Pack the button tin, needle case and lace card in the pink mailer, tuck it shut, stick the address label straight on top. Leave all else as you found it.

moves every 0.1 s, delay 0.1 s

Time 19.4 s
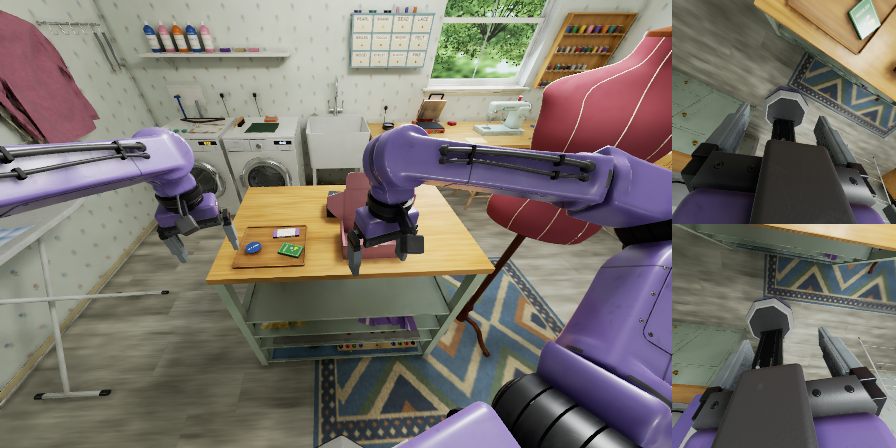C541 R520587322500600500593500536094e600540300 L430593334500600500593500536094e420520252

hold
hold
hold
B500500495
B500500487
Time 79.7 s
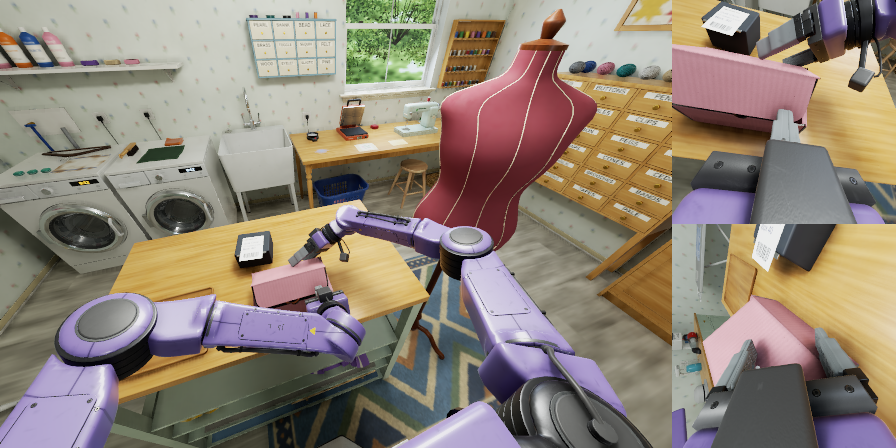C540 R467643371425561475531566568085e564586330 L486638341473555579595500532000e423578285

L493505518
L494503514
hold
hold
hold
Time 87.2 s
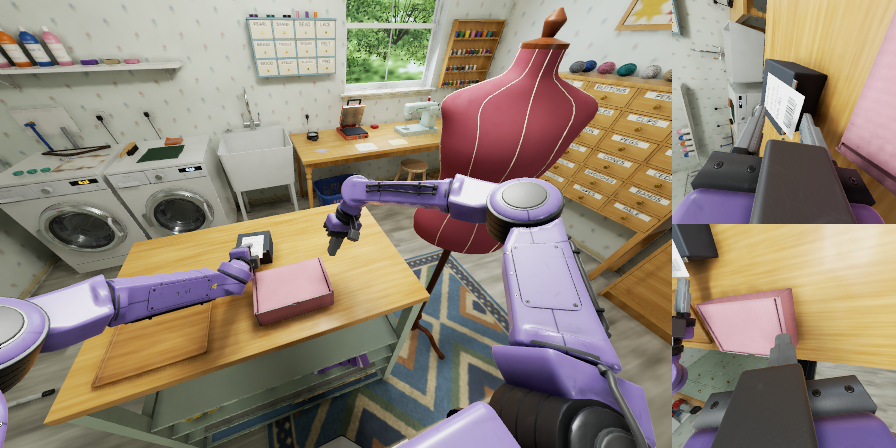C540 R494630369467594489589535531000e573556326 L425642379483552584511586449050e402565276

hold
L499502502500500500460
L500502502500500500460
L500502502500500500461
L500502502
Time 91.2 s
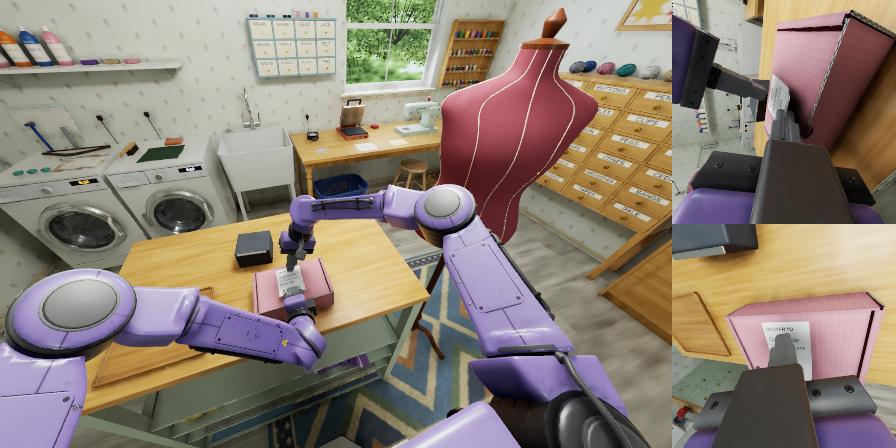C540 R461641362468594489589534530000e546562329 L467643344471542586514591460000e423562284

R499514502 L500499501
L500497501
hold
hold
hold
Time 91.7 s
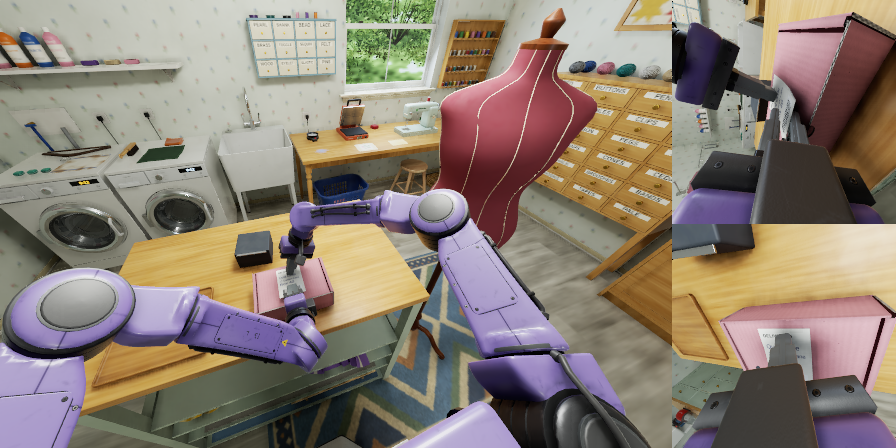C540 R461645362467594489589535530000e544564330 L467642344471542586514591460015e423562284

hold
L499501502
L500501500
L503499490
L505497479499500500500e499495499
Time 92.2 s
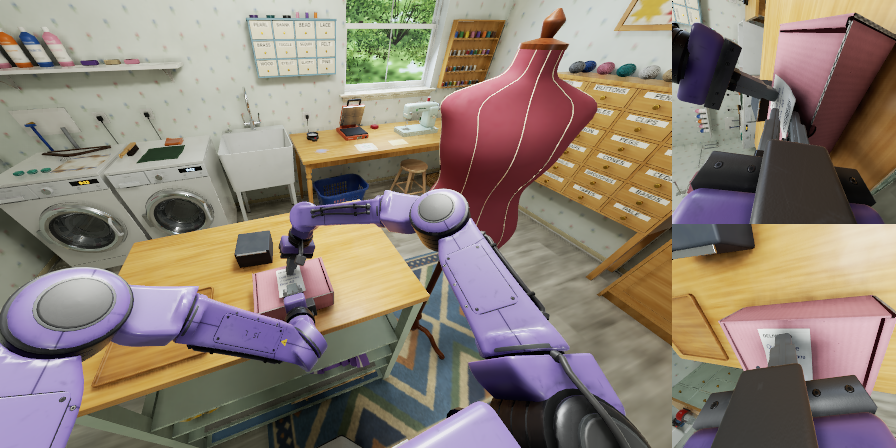C540 R461645362467594489589535530000e544564330 L467641343471542586514591460015e423561284

Re507497500 L499495476494500498500
R499504502 L488494479489500497500
R499499502 L475495489484500495500
R500493500 L467495495480500493500
R502490493 L462495499478500492500
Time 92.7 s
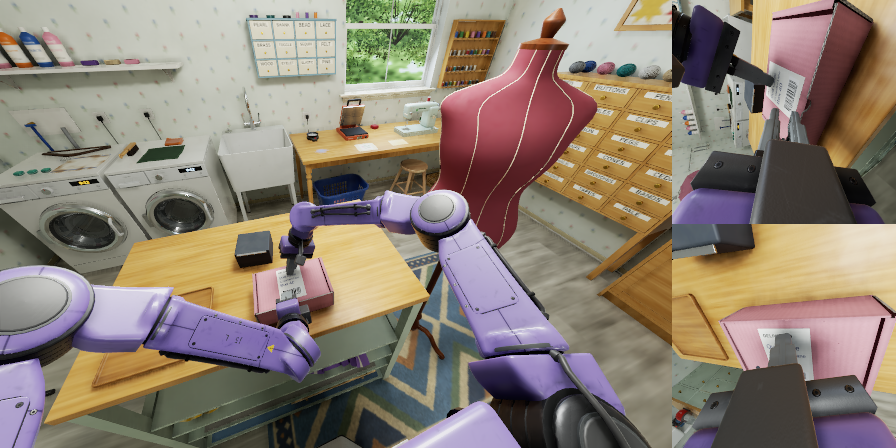C540 R461645362468594489589534530000e545564330 L464639335473553580517585449015e417557281

R505490484 L461494500477500492503e451481467
R507497477 L461492499477500492500e454485465
R508505476 L461491500477500493512e458488465
R506513484 L459489501477500492500
R503516492 L459487502477500492511
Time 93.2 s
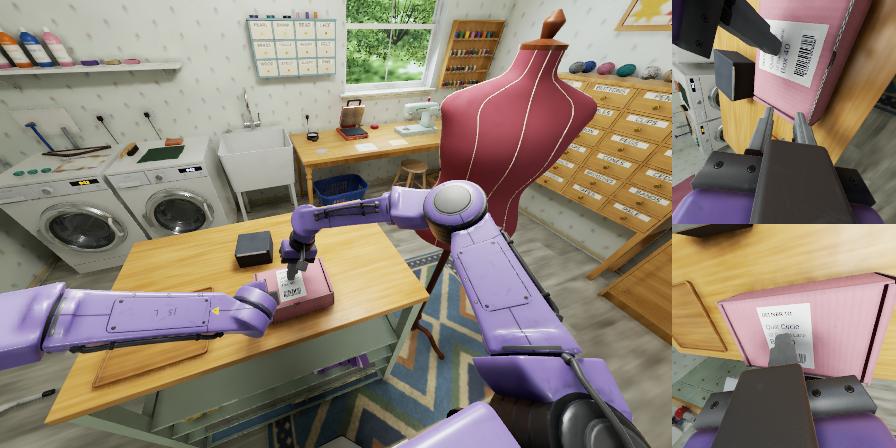C540 R463642354467594489589534530000e549559329 L448635334480579558525562425030e397551268

R500513499 L457484503477500492500
L458483502477500493509e479497475
R499499501 L461484501479500493500
R500493500 L467486501482501494500
R502490493 L478492501487501496500
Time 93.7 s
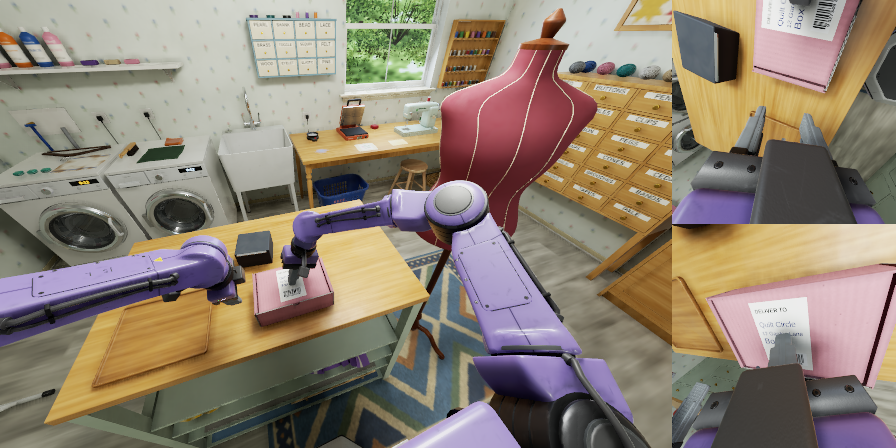C540 R464645353468594489589534530000e550559329 L431628334489595531531533411050e387550258

R505490485e516484496
R508497478 L497500501
R508504476
R506512483
R502516491
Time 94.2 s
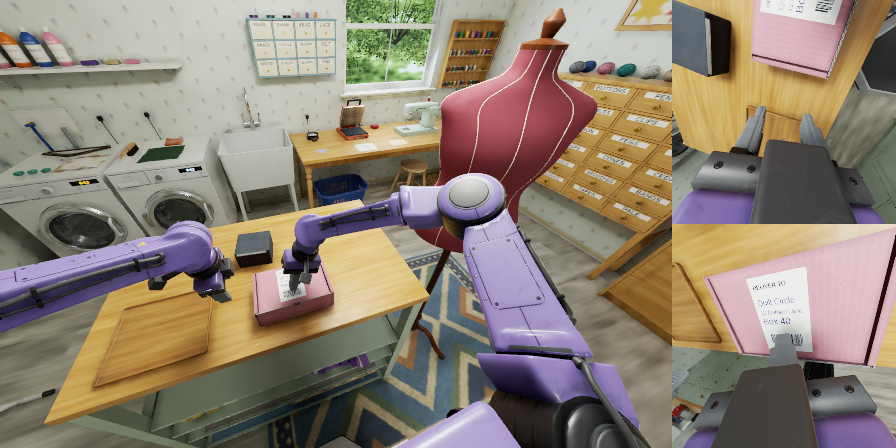C540 R466643345467594489589534530000e554556328 L427626334492597523530524408050e386550257

R500514499
hold
hold
hold
hold
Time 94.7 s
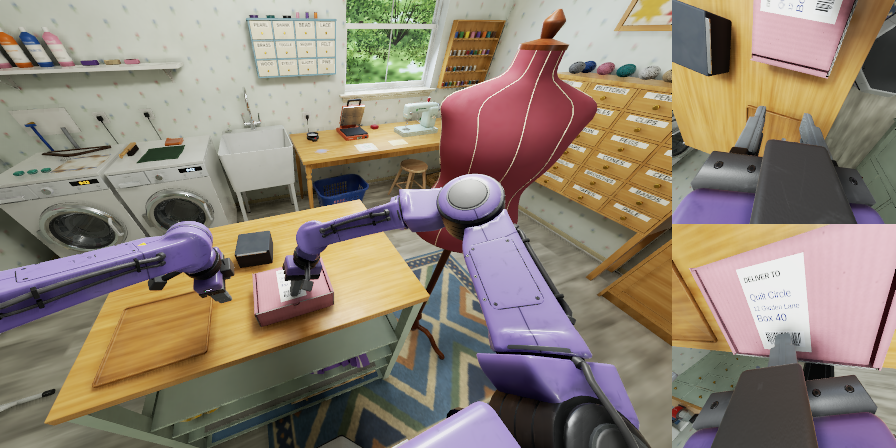C540 R467646344467594489589534530000e554556329 L427626334492597523531524408050e386550257

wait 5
R500497502
R500488502500500500510
R503475503500500500506
R509466503500500500517 L500501502
R525464506e535479489
R542467509500500499532e549483487
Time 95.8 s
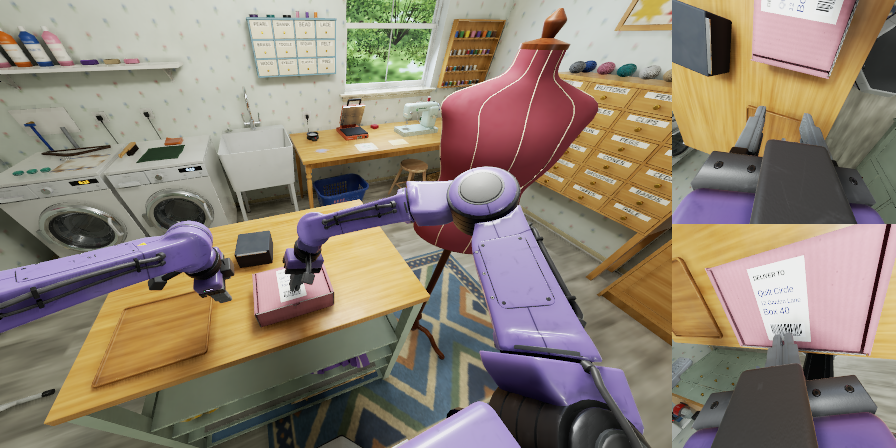C540 R469637344467594489589534530018e557552327 L427626334492597523531524408050e386550256

R555470512
R561473513499500500516
R561474512
R559476511499500500508e558499475
R550479509e548502477
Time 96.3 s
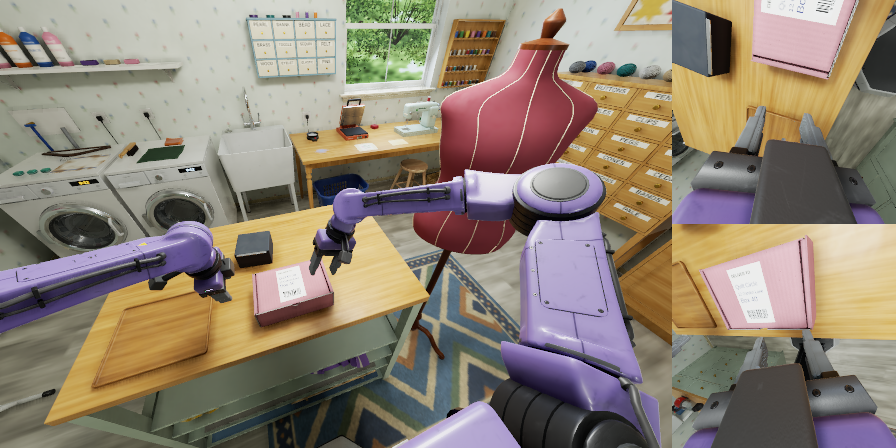C540 R491625348467594489589535530059e577548321 L427626334492597523530524408050e386550256

R539484508
R524492506
hold
hold
hold
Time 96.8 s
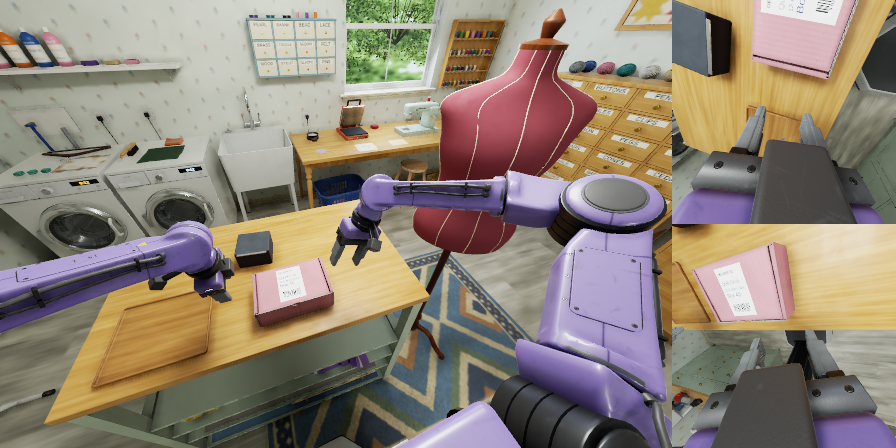C540 R504619351467594489589535530060e590549315 L427626334492597523531524408050e386550257

hold
hold
hold
hold
hold
hold
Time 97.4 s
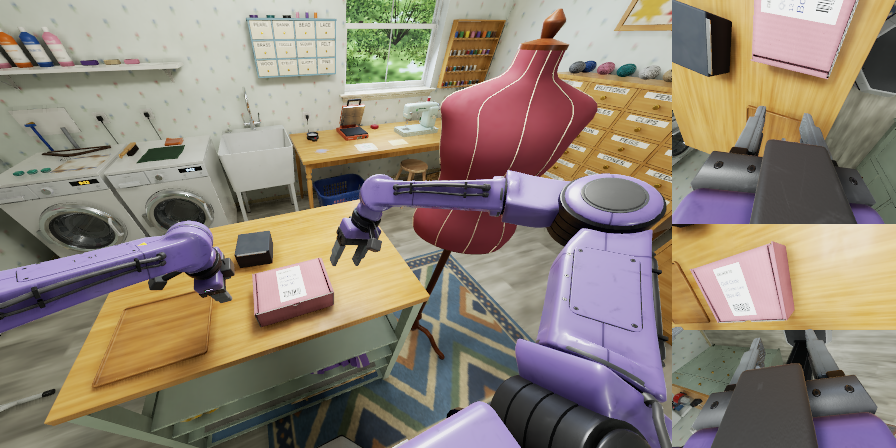C540 R504619351467594489589534530060e590549315 L427626334492597523531524408050e386550257

hold
hold
hold
hold
hold
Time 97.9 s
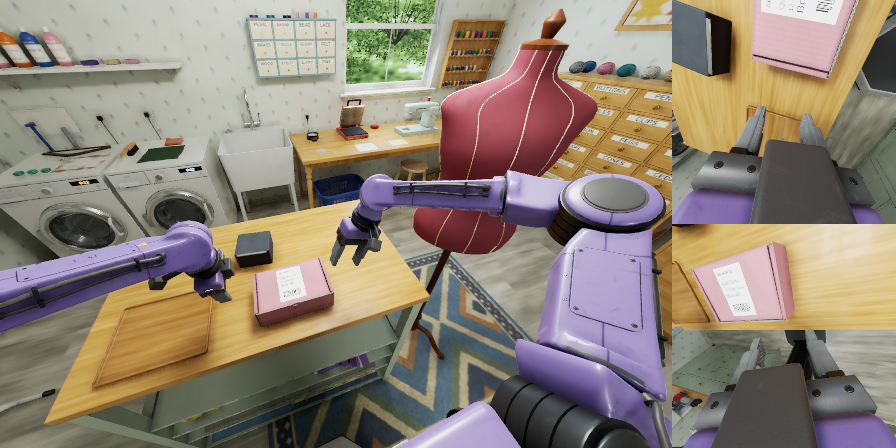C540 R504619351467594489589534530060e590549315 L427626334492597523531524408050e386550257

done
